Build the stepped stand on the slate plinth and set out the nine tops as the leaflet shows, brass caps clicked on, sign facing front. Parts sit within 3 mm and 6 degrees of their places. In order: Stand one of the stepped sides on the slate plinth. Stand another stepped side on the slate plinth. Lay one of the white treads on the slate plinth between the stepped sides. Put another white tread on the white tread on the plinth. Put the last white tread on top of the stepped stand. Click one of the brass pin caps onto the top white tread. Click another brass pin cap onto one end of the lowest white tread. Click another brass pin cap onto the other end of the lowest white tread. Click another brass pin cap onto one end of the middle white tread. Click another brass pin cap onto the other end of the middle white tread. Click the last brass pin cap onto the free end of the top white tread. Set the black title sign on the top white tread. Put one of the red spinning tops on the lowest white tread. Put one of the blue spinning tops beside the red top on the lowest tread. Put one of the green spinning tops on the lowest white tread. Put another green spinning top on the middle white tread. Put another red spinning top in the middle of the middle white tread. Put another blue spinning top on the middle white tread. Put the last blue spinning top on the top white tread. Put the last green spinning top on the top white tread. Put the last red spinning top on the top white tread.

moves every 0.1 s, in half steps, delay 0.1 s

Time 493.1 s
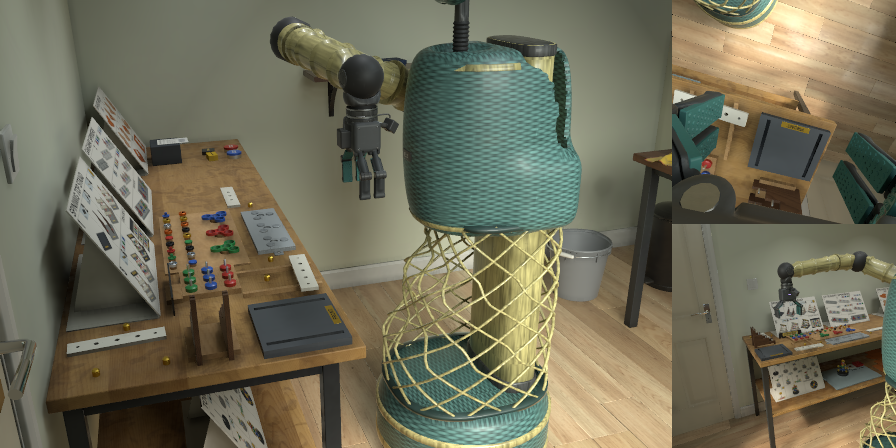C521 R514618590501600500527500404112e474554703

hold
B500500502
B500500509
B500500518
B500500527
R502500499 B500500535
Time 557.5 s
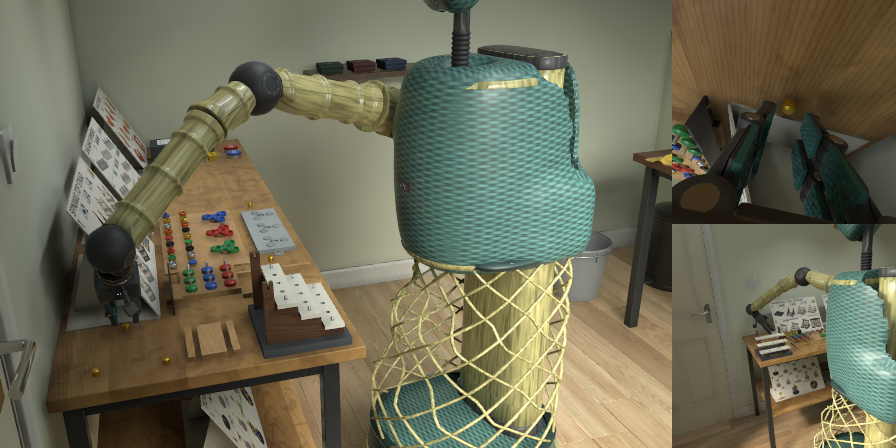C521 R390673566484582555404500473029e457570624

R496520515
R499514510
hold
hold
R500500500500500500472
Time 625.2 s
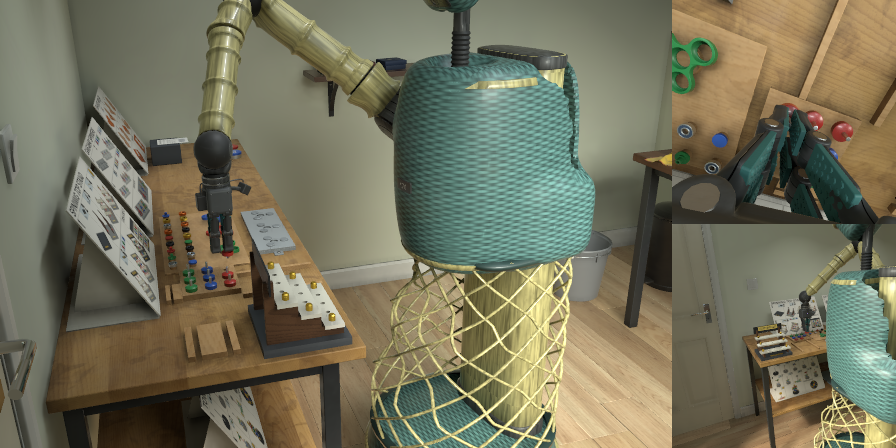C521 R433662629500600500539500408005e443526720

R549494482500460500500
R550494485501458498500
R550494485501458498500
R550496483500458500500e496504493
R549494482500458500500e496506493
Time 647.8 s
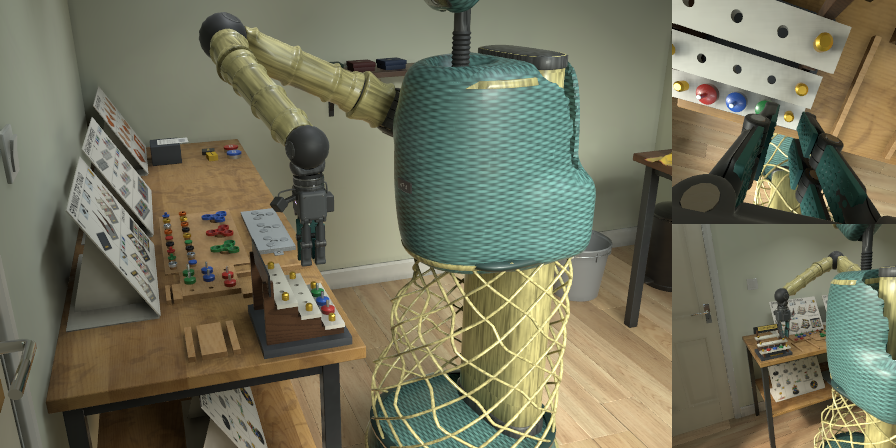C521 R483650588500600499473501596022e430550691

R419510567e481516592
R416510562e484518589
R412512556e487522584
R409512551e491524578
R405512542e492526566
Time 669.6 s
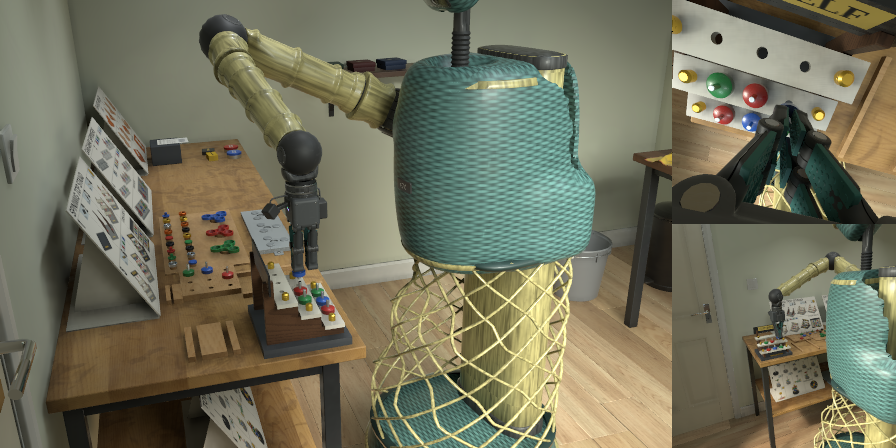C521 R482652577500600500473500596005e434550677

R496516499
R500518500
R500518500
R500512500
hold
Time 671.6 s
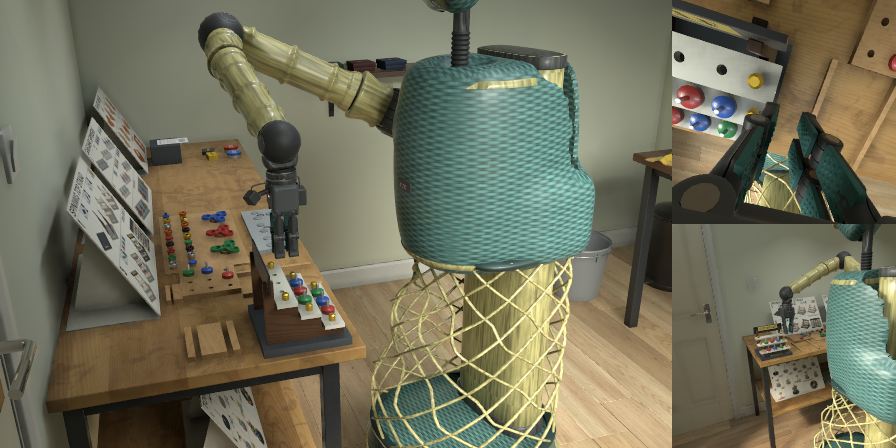C521 R469650598500600499473501596022e428551706

R426514581e491522601
R421514574e495522594
R416514564e497524584
R408514553e498526574
R403514550e501526565
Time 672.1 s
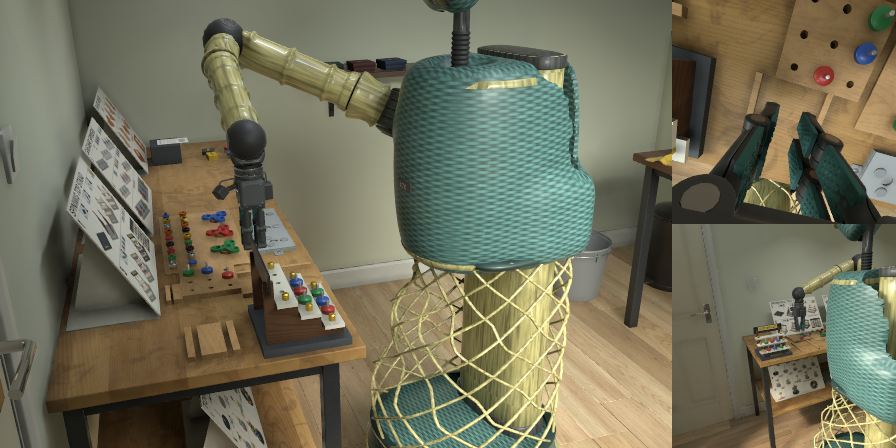C521 R447654618500600499473501596022e427558732

R404514546e501526556
R416522539e499528539
R436540528e495528524
R460548516e493526509
R484540506e493520496
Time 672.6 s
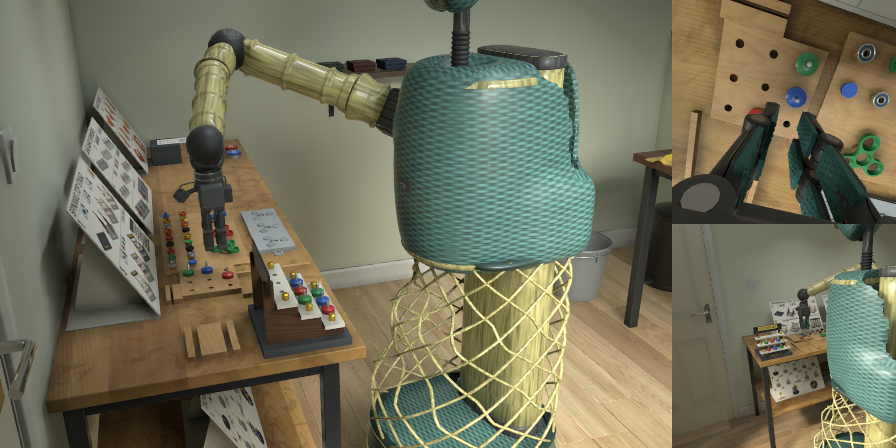C521 R425662628501600500473501596022e426565742

R498524499
R502510499
hold
hold
R501510498
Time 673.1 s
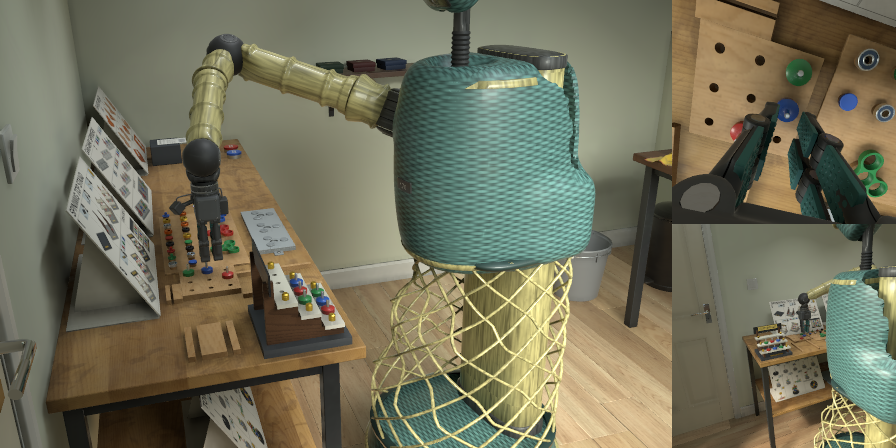C521 R424667629500600500473500596022e425567742

R501522498
R501528498
R500524500
R500514500
hold
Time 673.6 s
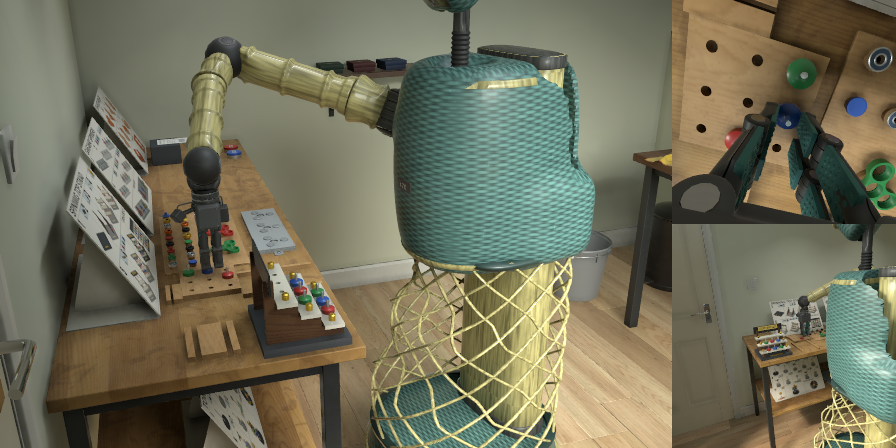C521 R424673629500600500473500596022e424569740

hold
R502500499500500500478
hold
hold
R500498500
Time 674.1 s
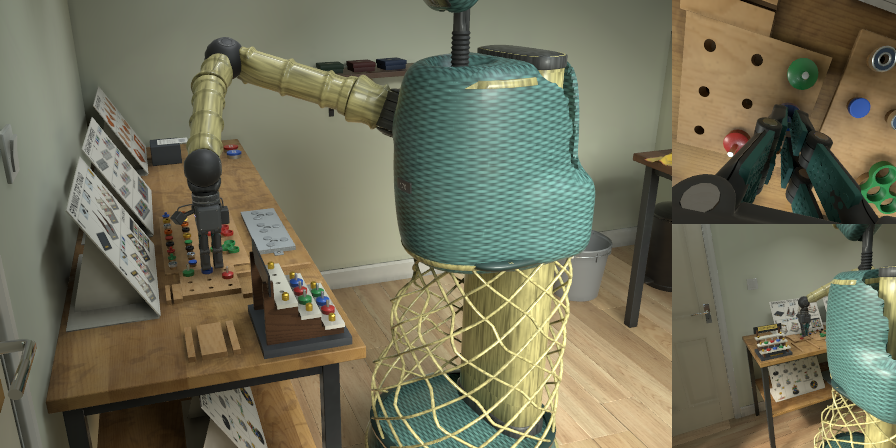C521 R425673629500600500473500596005e424569740

R500496500
R500486500e501500502
R502470499e504494507
R514452494e508480502
R531442484e508470492
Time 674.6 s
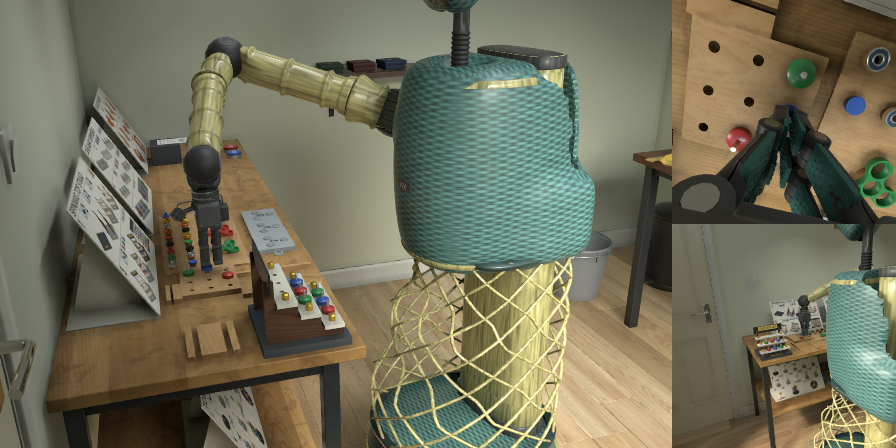C521 R425668629500600500473501596005e425567741

R560450471e506468472
R582464459e502468455
R592470453e502468442
R594470452e503468438
R593470451e504468435
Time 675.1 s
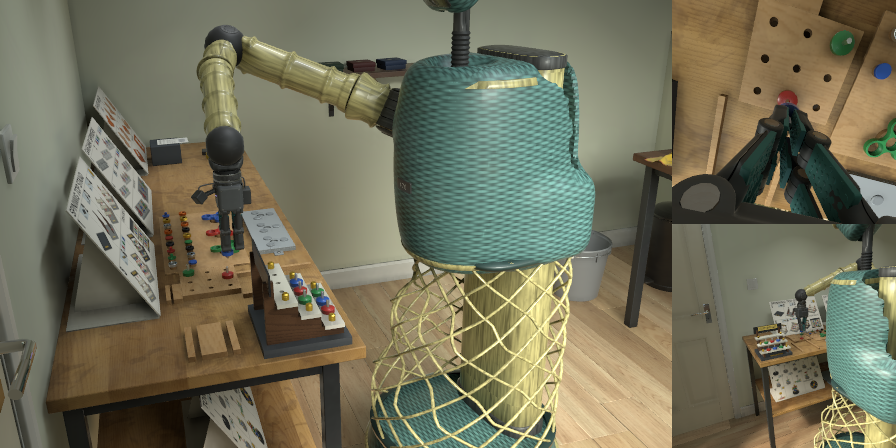C521 R444657619499600500473500596005e426557729

R588470444e506468427
R582470436e509470417
R575470425e511472410
R562468418e514476406
R552468411e516480405
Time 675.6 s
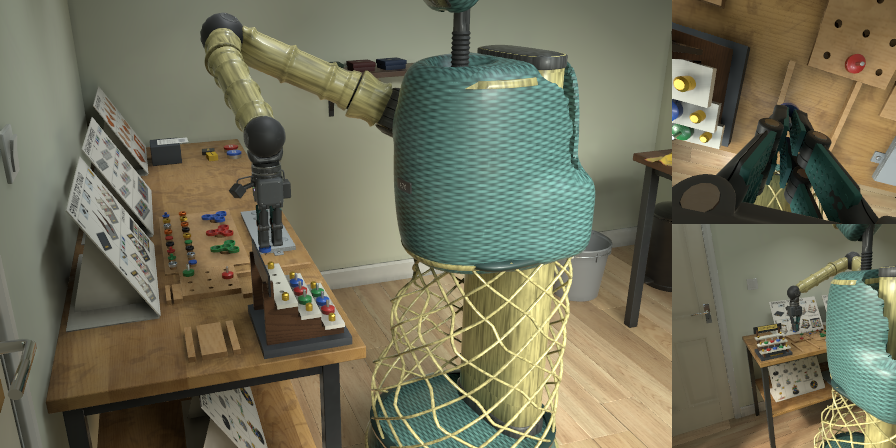C521 R467648602499600500473500596005e429549705

R539468405e518486405
R528470400e519490408
R520472398e521494410
R514472396e523498411
R513474400e526500416
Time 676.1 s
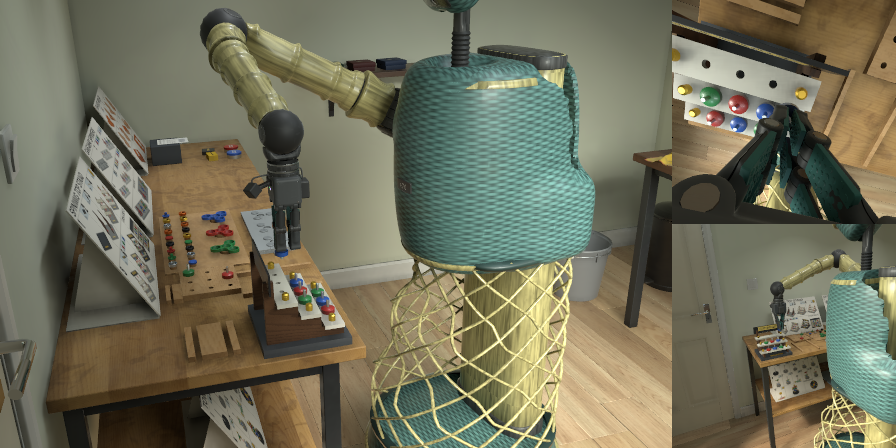C521 R475640575500600501473499596005e435546679

R512480406e526504420
R509502424e518512434
R506524450
R503534476
R500532494
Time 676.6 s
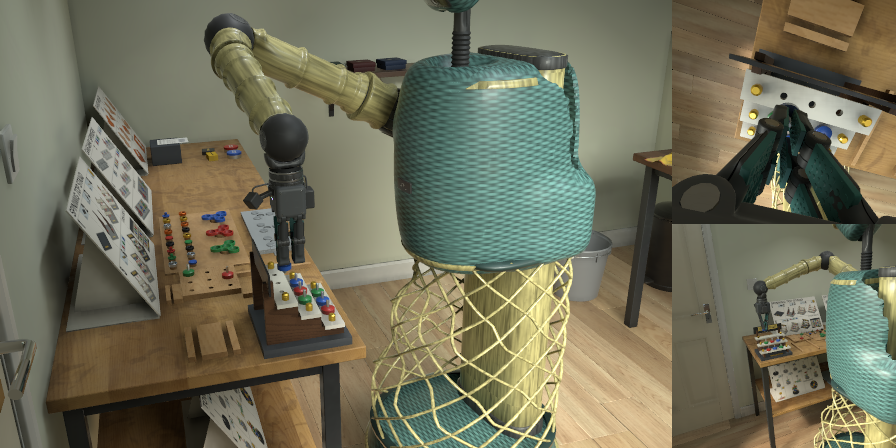C521 R478640555500600501473500596005e439549663

R500520500
R500506500
hold
R499498502
hold
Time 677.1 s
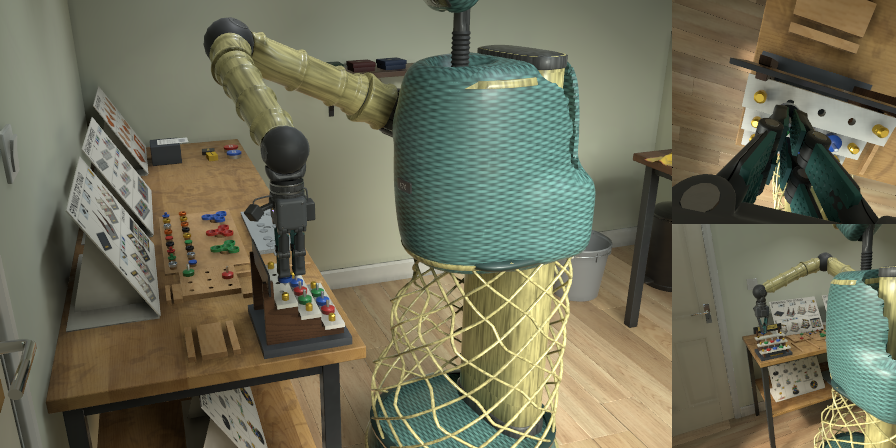C521 R478644554500600500473500596005e439550663

hold
hold
R499500502
hold
R500500500
hold
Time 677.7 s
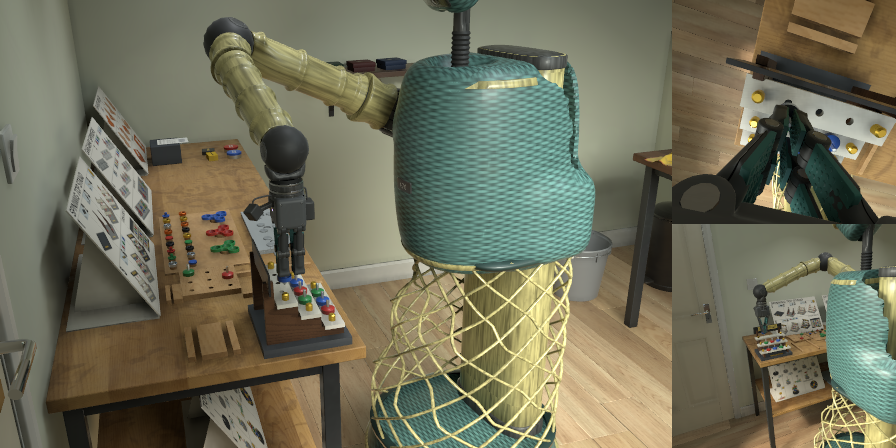C521 R478644555500600500473500596005e439550663

hold
R494506498
R490514497
R492518498
R496516499e495514496
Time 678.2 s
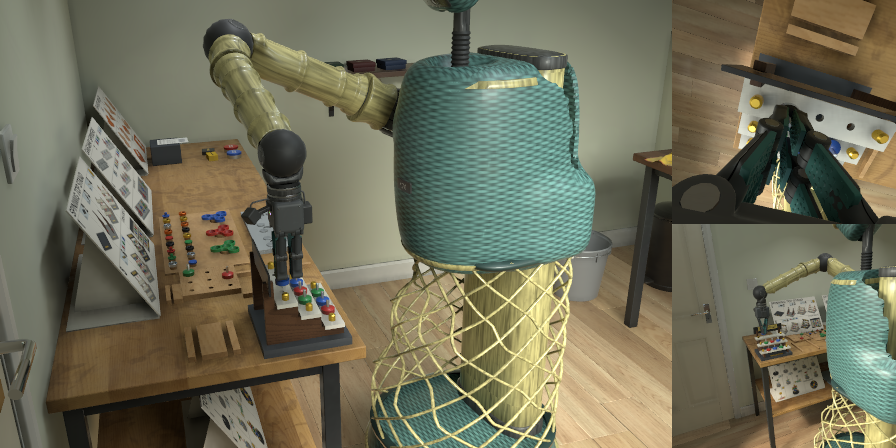C521 R476647554500600500473500596005e439551662

R500516500
R500518500
R500512500
hold
R502500501
